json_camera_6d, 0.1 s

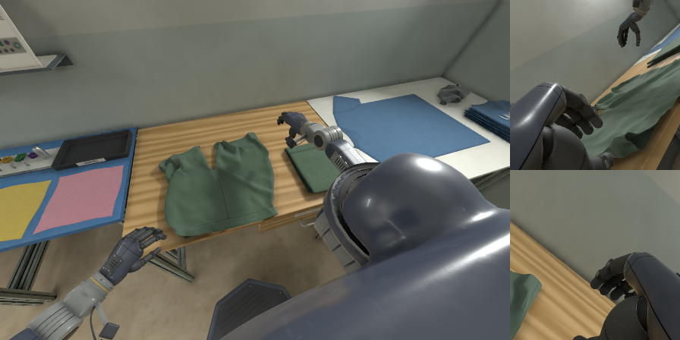R 122 -166 765, -23 16 96, -37 -93 6, 60, tips 15 9 124, 21 84 125, 4 84 125, -12 85 122, -28 87 109. L -291 224 551, 33 0 94, -36 93 12, 31, tips 15 -24 124, 21 -70 125, 4 -70 125, -12 -70 122, -28 -72 109. Base. Head -34 52. Camera 769, 0 -62 -78
{"right": {"position": [0.122, -0.166, 0.765], "rotation": [-0.901, 0.341, -0.268, -0.370, -0.927, 0.063], "gripper": 0.060, "thumb": [0.015, 0.009, 0.124], "index": [0.021, 0.084, 0.125], "middle": [0.004, 0.084, 0.125], "ring": [-0.012, 0.085, 0.122], "little": [-0.028, 0.087, 0.109]}, "left": {"position": [-0.291, 0.224, 0.551], "rotation": [0.875, 0.376, -0.306, -0.356, 0.927, 0.123], "gripper": 0.031, "thumb": [0.015, -0.024, 0.124], "index": [0.021, -0.070, 0.125], "middle": [0.004, -0.070, 0.125], "ring": [-0.012, -0.070, 0.122], "little": [-0.028, -0.072, 0.109]}, "base": [0.000, 0.000, 0.000], "head": [-0.600, 0.900]}

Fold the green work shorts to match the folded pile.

{"right": {"position": [0.122, -0.166, 0.764], "rotation": [-0.900, 0.343, -0.270, -0.372, -0.926, 0.063], "gripper": 0.060, "thumb": [0.015, 0.009, 0.124], "index": [0.021, 0.084, 0.125], "middle": [0.004, 0.085, 0.125], "ring": [-0.012, 0.085, 0.122], "little": [-0.028, 0.087, 0.109]}, "left": {"position": [-0.291, 0.226, 0.549], "rotation": [0.875, 0.376, -0.306, -0.356, 0.926, 0.123], "gripper": 0.031, "thumb": [0.015, -0.023, 0.124], "index": [0.021, -0.070, 0.125], "middle": [0.004, -0.070, 0.125], "ring": [-0.013, -0.070, 0.121], "little": [-0.027, -0.072, 0.109]}, "base": [0.002, -0.002, 0.001], "head": [-0.600, 0.900]}
